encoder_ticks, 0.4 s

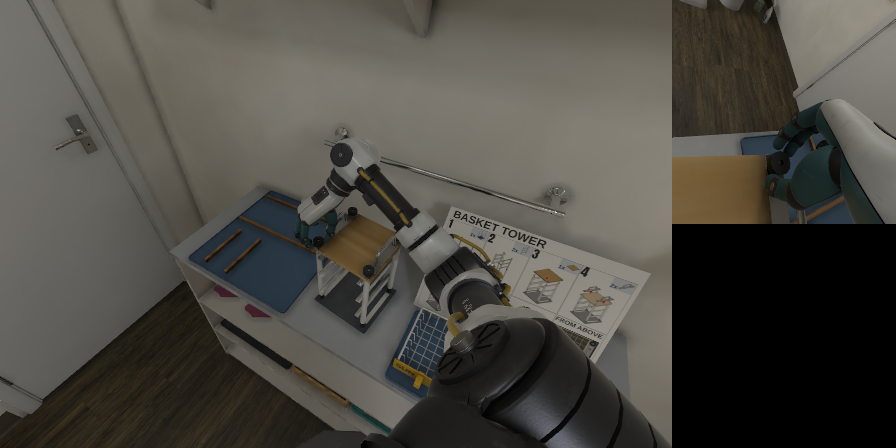R joints 24 45 92 79 -97 -56, 458 -382 252, 0 0 -100, 38 92 0, 27, tips 15 26 124, 24 68 125, 6 68 126, -10 40 66, -21 39 59. Torso joints 459. Base. Head -43 43. Camera 52 -62 786, 53 -50 -68, -68 -73 0
2317,2563,3099,2950,948,1407,27,15,26,124,24,68,125,6,68,126,-10,40,66,-21,39,59,459,0,0,2048,1558,2537

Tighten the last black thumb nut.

2269,2595,3147,2948,1025,1500,19,15,29,125,24,65,126,6,62,125,-10,40,65,-21,39,60,459,0,0,2048,1560,2535
